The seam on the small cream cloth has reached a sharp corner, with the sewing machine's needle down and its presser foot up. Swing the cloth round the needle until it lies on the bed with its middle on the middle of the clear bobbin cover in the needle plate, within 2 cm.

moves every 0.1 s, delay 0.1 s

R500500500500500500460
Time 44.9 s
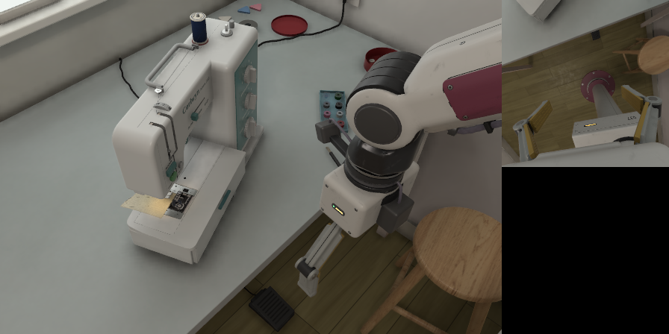C549 R532642333500600500578500563144

R499500500500501501460
R496500501499502503460
R491501502499503507500
R486502504498505511460
R477503506498507516460
R468504509498510521460
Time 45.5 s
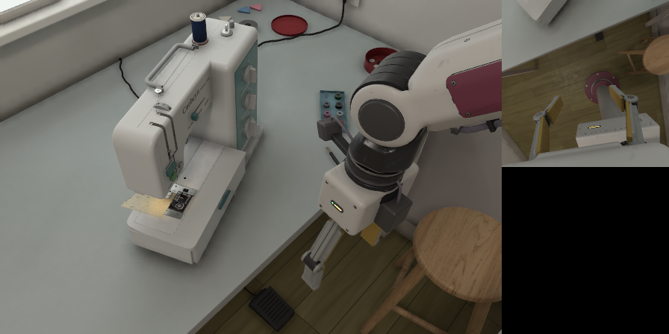C549 R529642333494600499580506560104

R461505511501512524460
R458506513504512524460
R456506514506512522460
R450507517511512520460
R443509520516513517460
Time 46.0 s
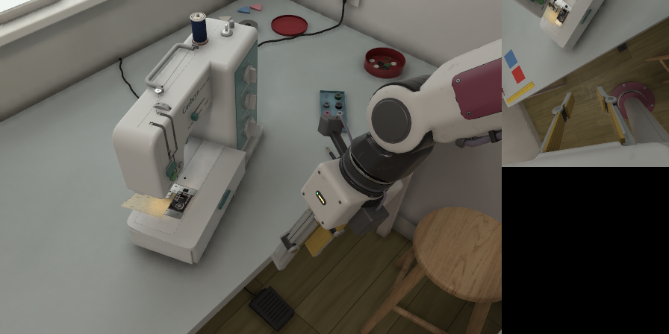C549 R514644338464593504582530548041

R436511522520514516500
R432512522522515515500
R431511521523514514500
R433510520524514512500
R439510518525515509500
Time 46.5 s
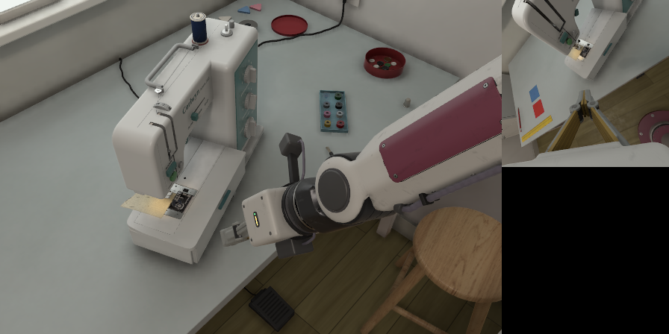C549 R489649347449578536584537541000

R446510516525516505500
R452510515524517501500
R455511514522519498500
R457511513521521497500
R461511511518523498500
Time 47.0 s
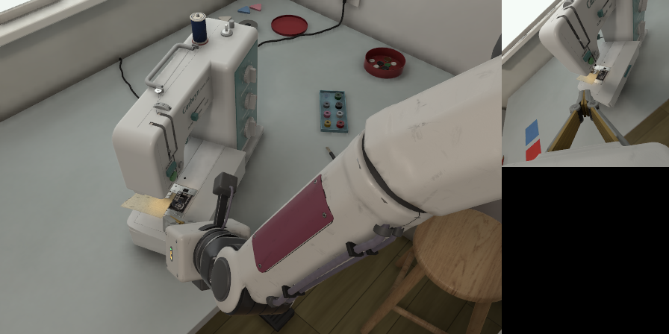C549 R466653355457557570590529532000

R465511510514523499500
R470510508510522500500
R474509507507521500500
R480507505504517501500
R486506503502512501500
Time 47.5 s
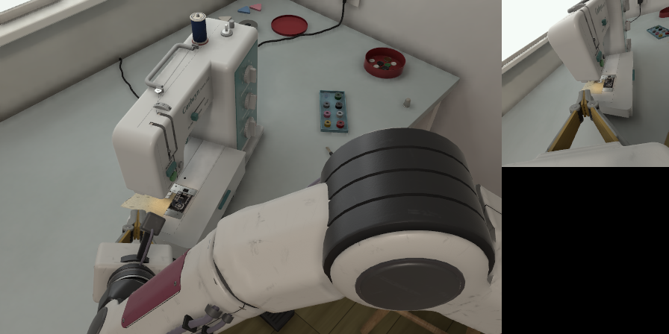C549 R452657360485543589597522506000

R491503502501507502500
hold
hold
hold
hold
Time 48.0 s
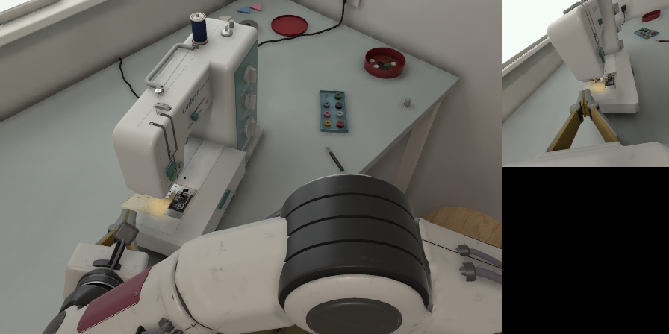C549 R448659361495541591597524495000

R500506505
R500512510
R500521519
R499525525
R499527531
R499525533
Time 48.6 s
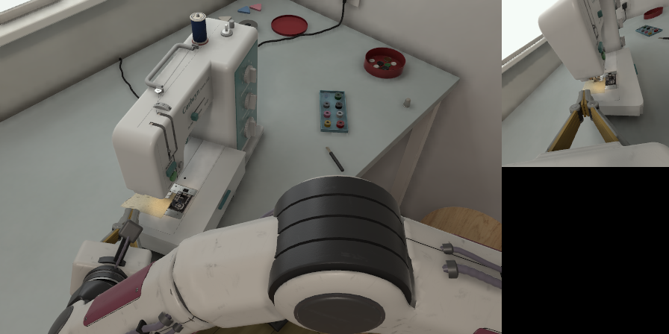C549 R448664366495541591597524495000

R499519532
R499513528
R500508521
R500505513
R500504507
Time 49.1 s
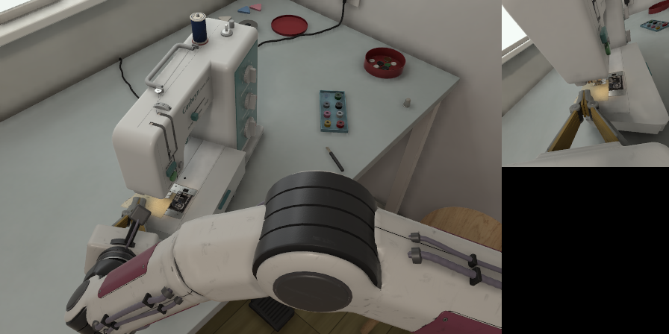C549 R447672379495541591597524495000

R500503503
hold
R500501500
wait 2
R501501499
R502501497
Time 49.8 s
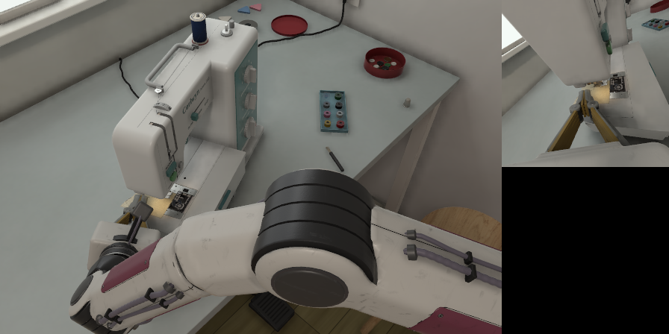C549 R448673380495541591597524495000

R504501495
R506501493
R508501492
R509501491
R511501492
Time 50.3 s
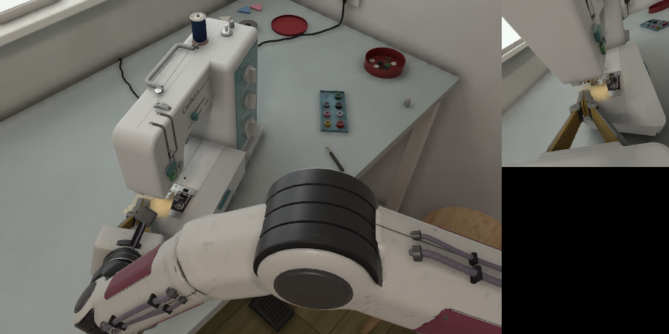C549 R450673378494541591597524495000

R512501493500498500500
R513500495500495499500
R514500495500492500500
R515500497500488500500
R515501498500484500500
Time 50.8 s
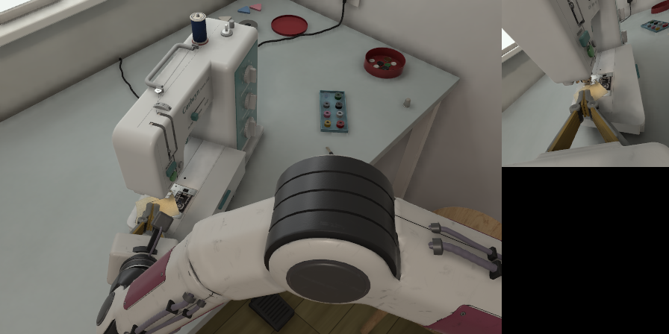C549 R455673375489540591597524501000

R515501499500480500500
R515501500499478500500
R514501500499477499500
R513501501499476499500
R511501502500476499500
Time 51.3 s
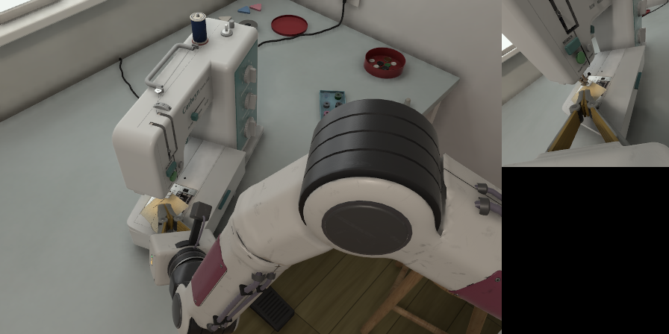C549 R461673375463540584593524530000

R511501503500476500500
R510501504499476500500
R510501504499476500500
R510502505499475500500
R509502505500475500500
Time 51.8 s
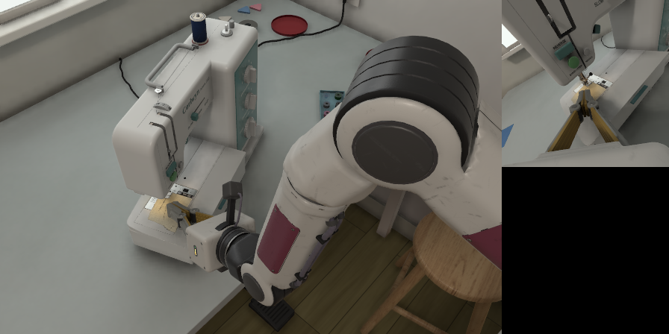C549 R465673377437540566577523559000

R509501507500475500500
R509501507500475500500
R509501509500475500500
R508501510500476500500
R507501511500476500500
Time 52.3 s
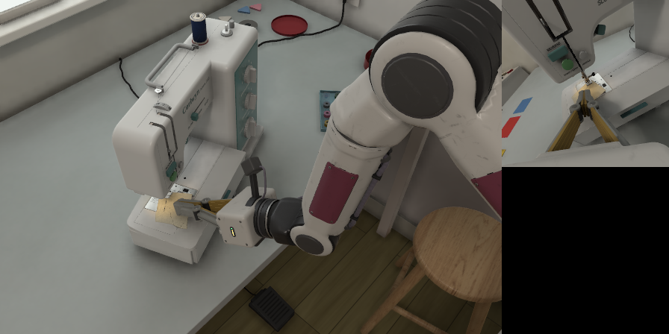C549 R469673379418540540552524582000

R506501512500476500500
R506501513500475500500
R505501513500475499500
R505501513501475499500
R504501514501476499500
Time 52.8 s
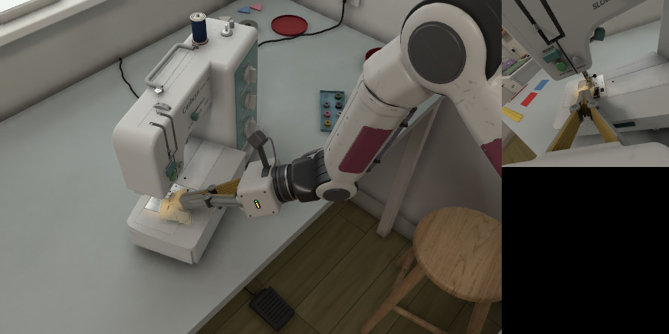C549 R471673383409540509520524595000

R503501513501477500500
R502501512500479500500
R502501510500484500500
R501501508501489500500
R500501506501494500500
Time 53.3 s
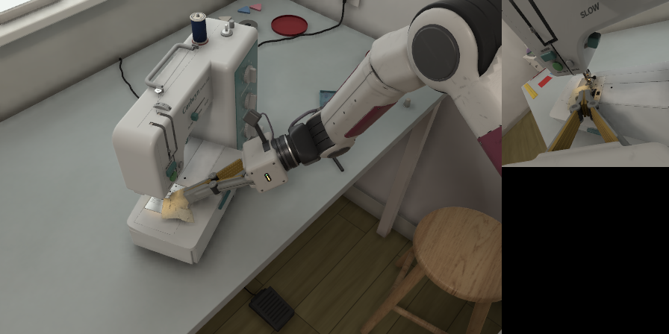C549 R472673387410540482492524597000

hold
R499501503
hold
hold
R499498502
R499495501
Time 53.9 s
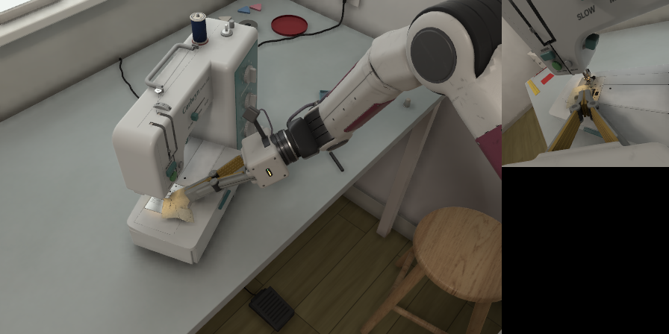C549 R472673387411540479488524596000

R502491501
R505486501
R514482501
R522478501
R532476501
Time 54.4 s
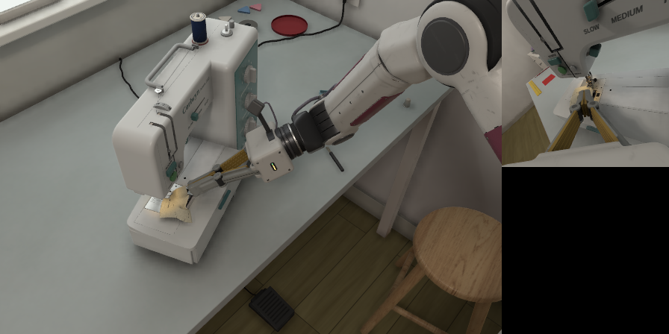C549 R475669388411541479488524596000

R538476501
R538478501
R533482500
R522489500
hold
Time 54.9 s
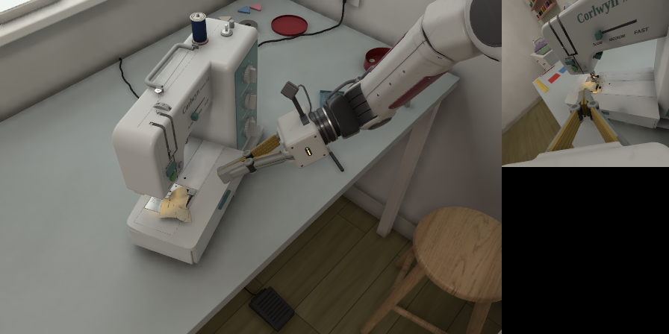C549 R490660388411540480489523597000

hold
hold
hold
R493503498500501500500
R486506496500502500500
R475511492500504500500
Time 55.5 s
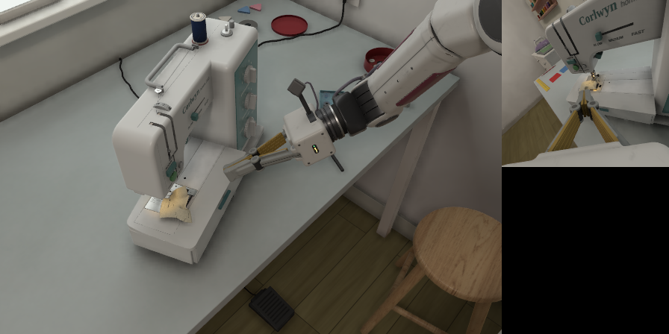C549 R491659388411540479488523597000

R467515492500505500500
R463517493500507499500
R463518497500508500500
R467515502500509500500
R473514506500508500500
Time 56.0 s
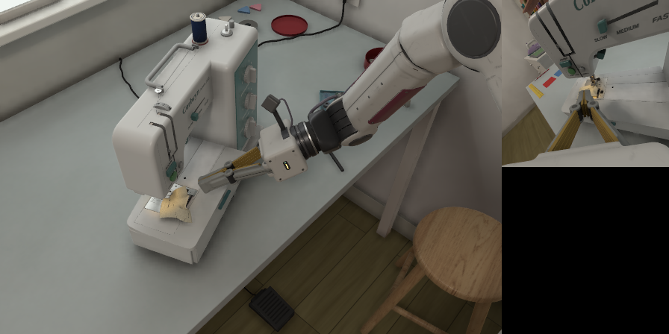C549 R478665385410541486496524597000

R481512509500506500500
R489511510
R495511510
R497510509
R498509507
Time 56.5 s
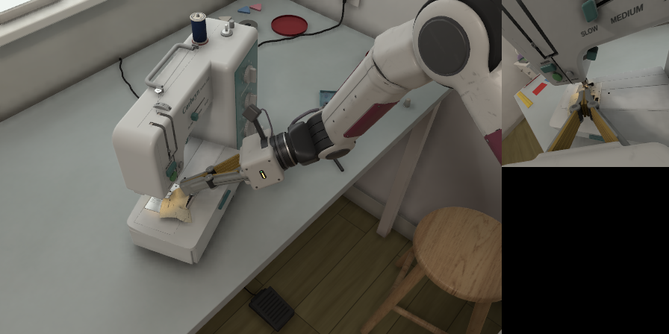C549 R470670389409541493503524597000

R498507505
R499505503
R500503502
hold
R500501501
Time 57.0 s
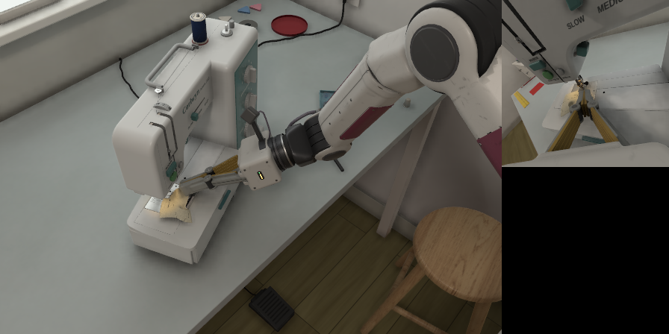C549 R470673391409541493503524597000

hold
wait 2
R501498500
R504496501
R509493502
R515490503
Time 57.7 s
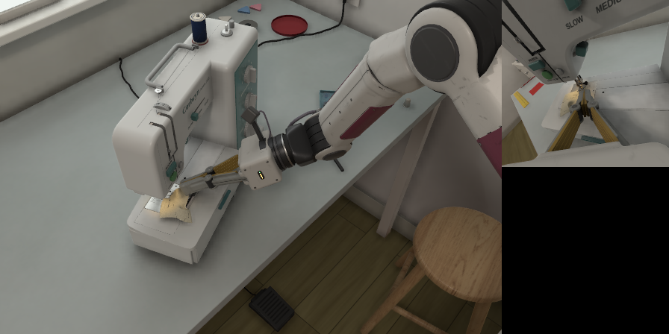C549 R470673391409541493503524597000

R519488504
R520487504
R514491503
hold
hold
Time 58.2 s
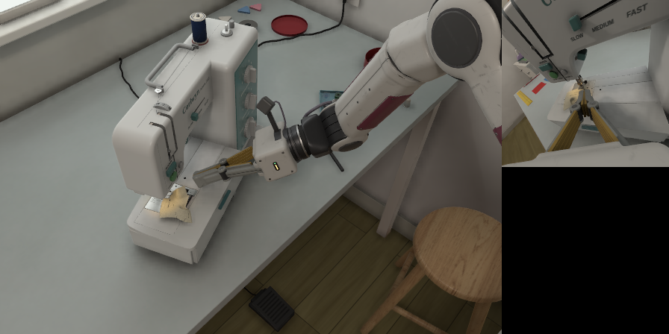C549 R477668393409541493503524597000

hold
hold
R499501500500499500518
R496502500
R493504499500498500500
R489505498500497500500
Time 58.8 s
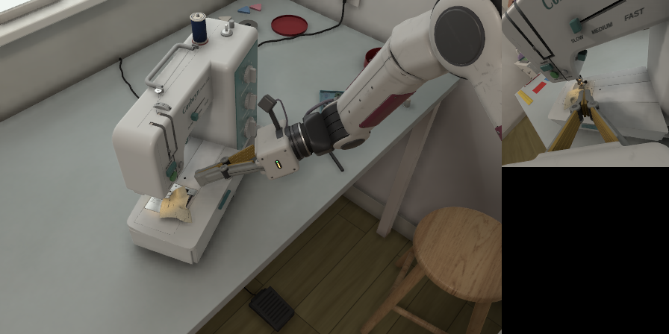C549 R477668393409541492502524597000

R486506498500496500500
R485506498500496500500
R486507497500496500500
R487506498500497500500
R489505498500497500500
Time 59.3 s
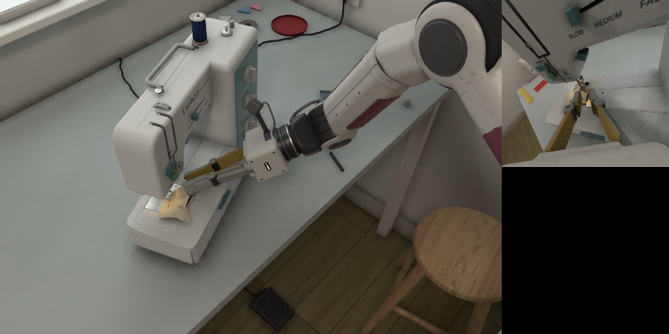C549 R472671392409541488497524597018

R491504498
hold
R497501500500499500500
hold
R500500500
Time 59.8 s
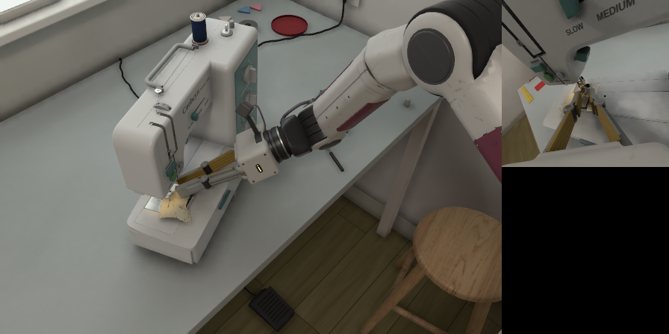C549 R468672391410541485495524597018

hold
hold
R500500500500500500482
hold
hold
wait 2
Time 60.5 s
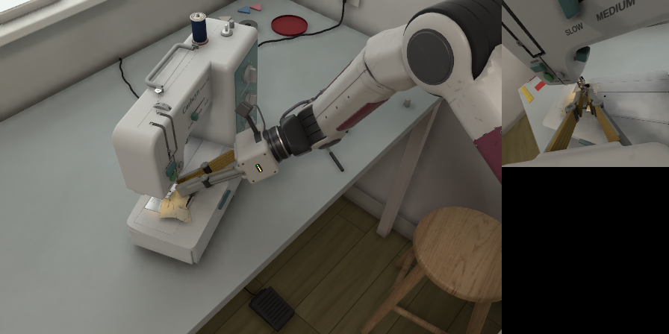C549 R468672391410541485494524597003

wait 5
R500499501
hold
R500499503
R500499504
R499499505
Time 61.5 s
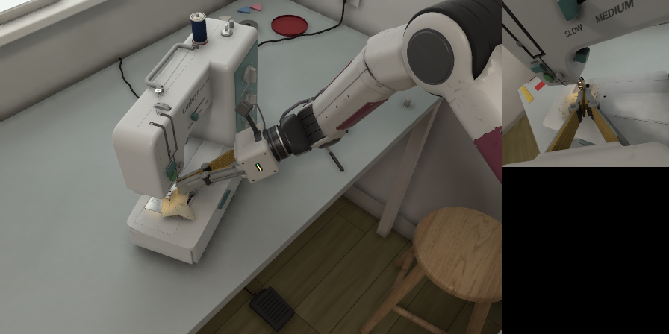C549 R468672392410541485494524597001

R499499505
R498500506
R498500507
R497501507
R497502506
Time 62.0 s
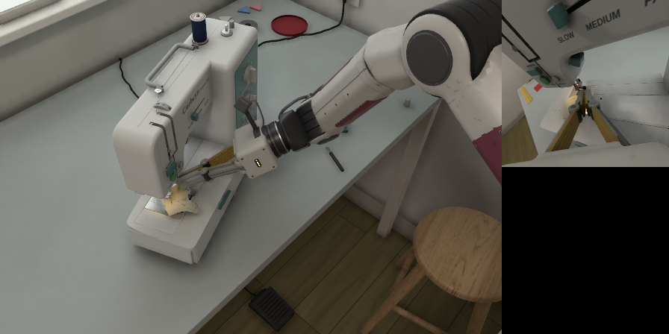C549 R468672394410541485494524597001

R498502505
R498501503
R499501502
hold
hold
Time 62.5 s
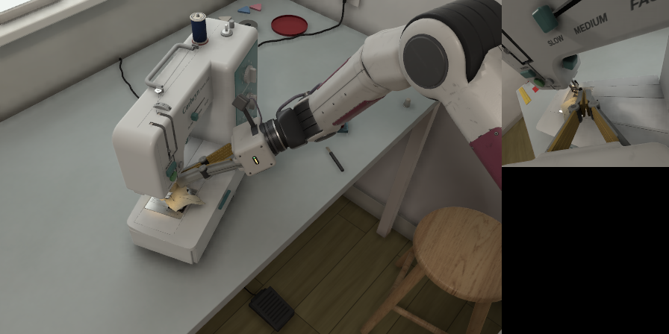C549 R467672396410541485494524597001

hold
R501500499
R502500498
R503500497
R503500497
hold
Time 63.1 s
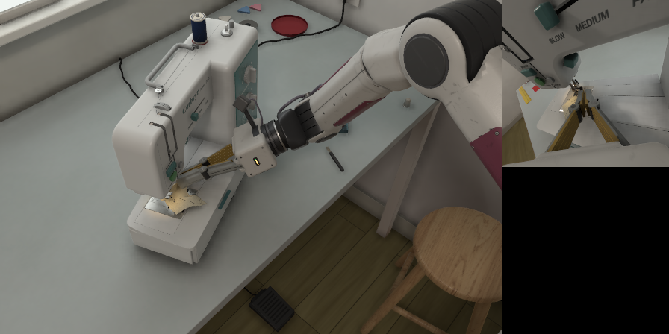C549 R468672395410541485494524597001

hold
hold
R500500500500500500513
hold
hold
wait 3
